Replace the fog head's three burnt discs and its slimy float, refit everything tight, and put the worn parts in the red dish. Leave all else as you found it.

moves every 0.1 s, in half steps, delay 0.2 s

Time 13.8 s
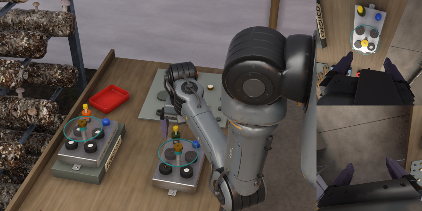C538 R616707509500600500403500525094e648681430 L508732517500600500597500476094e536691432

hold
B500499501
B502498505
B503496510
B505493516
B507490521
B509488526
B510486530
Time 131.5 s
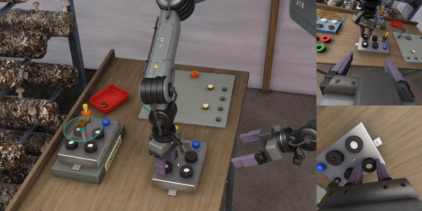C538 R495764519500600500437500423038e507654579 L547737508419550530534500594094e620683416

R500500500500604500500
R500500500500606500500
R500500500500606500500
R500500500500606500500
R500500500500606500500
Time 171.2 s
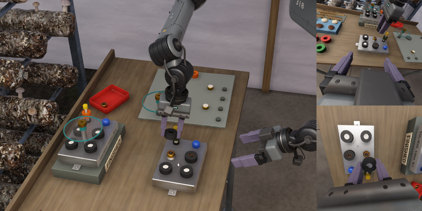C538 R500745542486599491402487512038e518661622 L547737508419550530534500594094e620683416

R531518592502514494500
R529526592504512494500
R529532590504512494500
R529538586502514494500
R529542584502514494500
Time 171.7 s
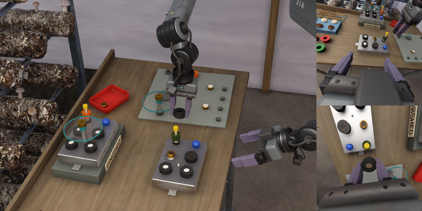C538 R509748568492600496403493524038e528654642 L547737508419550530534500594094e620683416

R527550581504514494500
R524558573504514494500
R517564553502512494500
R512562531502512494500
R505550512
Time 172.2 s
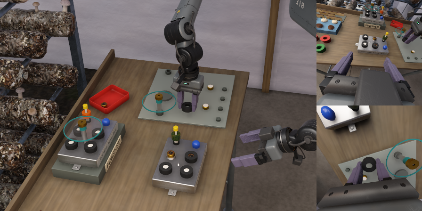C538 R516762590498600499407498537038e537652650 L547737508419550530534500594094e620683416

R500538502
R500524502
R500514500
R500506500
hold
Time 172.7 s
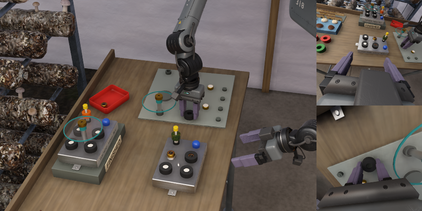C538 R517773592500600499409500541038e537656648 L547737508419550530534500594094e620683416

hold
R500502500502502500513
hold
R500502500500500500500
hold
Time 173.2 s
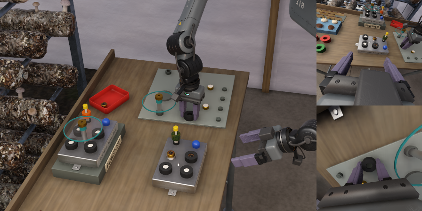C538 R517773592500600500409500541038e537656648 L547737508419550530534500594094e620683416

hold
hold
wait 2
R500492500
R500486500
R498480500
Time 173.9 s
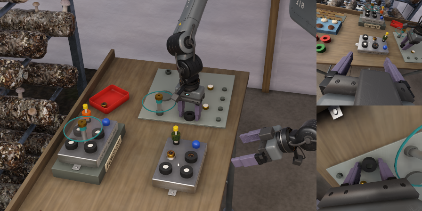C538 R517773592500600500409500541051e537656648 L547737508419550530534500594094e620683416

R500472500500500500486
R500448496500498500500
R495428488500494500500
R488420469500492500500
R483426445500494498500
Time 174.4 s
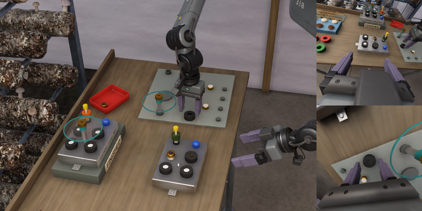C538 R517763592499600500408500540051e537650651 L547737508419550530534500594094e620683416

R475448419500494498500
R470468404500492500500
R470478398500492500500
R468478398502494500500e433514408
R466478398502494500500e422486402
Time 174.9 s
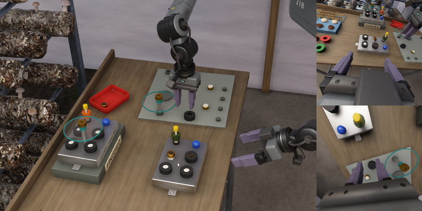C538 R511748572500600499406500533037e526656638 L547737508419550530534500594094e620683416

R464478398500494500500e426472400
R470482402500494500500e436468402
R473492407500492500500e446464403
R478528427500492500500e467482416
R483562453500494500500e490514436
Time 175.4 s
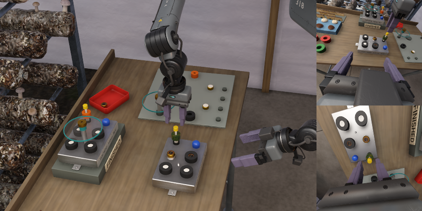C538 R502743545500600500404500528037e508649610 L547737508419550530534500594094e620683416

R493580474500494500500
R499580490498494500500
R500560498498496500500e516536491
R500538502
R500520500
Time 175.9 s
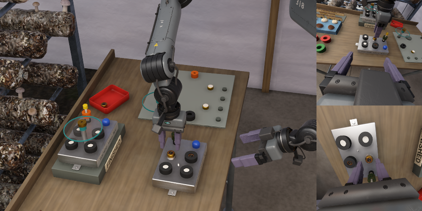C538 R499760535500600500402500522037e508656599 L547737508419550530534500594094e620683416

R500512500
R500506500
hold
hold
R500500500500500500462
